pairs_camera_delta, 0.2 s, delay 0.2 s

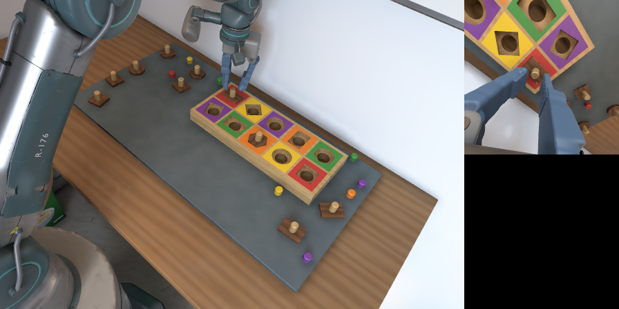R -9 -186 885, -11 60 79, -98 -20 2, 26. Base. Camera 659, 9 -62 -78

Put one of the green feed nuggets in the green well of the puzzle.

position x=-25 y=-62 z=+47 rotation rx=+8.5 ry=-4.6 rz=+6.9
